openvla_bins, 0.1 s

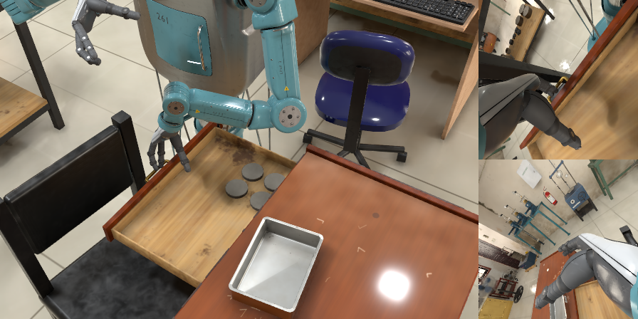R -246 -244 1031, 76 55 -36, -64 74 -22, 96, tips 15 -12 123, 21 106 124, 4 106 125. L -182 18 1428, 21 92 33, 75 7 -66, 96, tips 15 12 123, 21 -104 125, 4 -107 125. Camera 1110, -3 -69 -72

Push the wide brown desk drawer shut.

128 128 128 128 128 128 255 128 128 128 128 128 128 128 128 128 139 133 123 128 128 128 255 128 128 128 128 128 128 128 128 128
